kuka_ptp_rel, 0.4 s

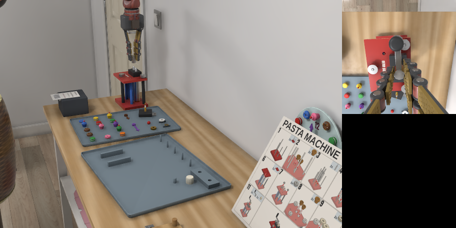R joints -12 53 13 45 0 69 113, 820 174 218, -1 0 -100, 98 -19 -1, 16. Torso joints 311. Base. Camera -209 -1566 745, 54 76 -37, 81 -58 -1

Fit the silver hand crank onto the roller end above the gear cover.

PTP_REL {A1 0.00, A2 0.19, A3 0.15, A4 0.02, A5 0.00, A6 -0.36, A7 0.00}
GRIP(11.2)
